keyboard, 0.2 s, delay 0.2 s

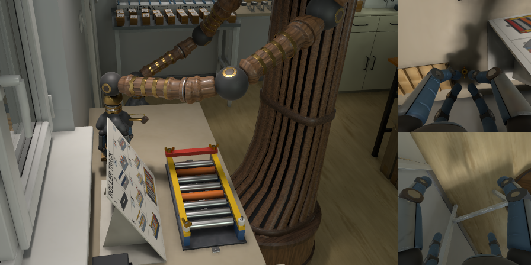R -295 1195 2042, 0 100 0, 55 0 -84, 195, tips 0 -110 179, 109 0 179, 0 109 179, -109 0 179. L -280 903 1345, 0 100 0, 73 0 -68, 30, tips 0 25 179, 24 0 178, 0 -24 178, -24 0 179. Base. Camera 1753, 2 51 86, 100 -3 0

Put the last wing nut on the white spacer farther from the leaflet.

L> f16
